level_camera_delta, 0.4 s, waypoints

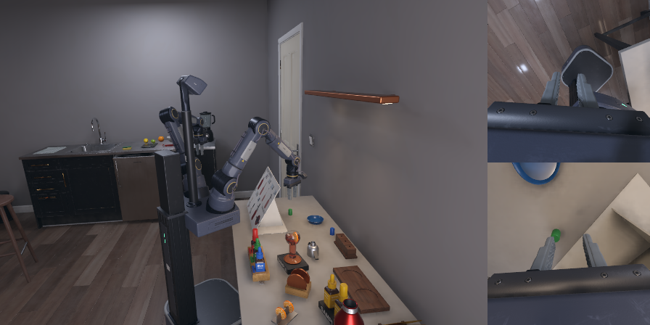R 263 664 1652, 0 100 0, -70 -1 -72, 42. L -332 479 2080, 1 100 0, 91 0 -41, 25. Base. Camera 808, -1 26 97, 100 4 0

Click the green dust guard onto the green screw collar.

R498558555500495500500 L500500499500501501500 B500500500
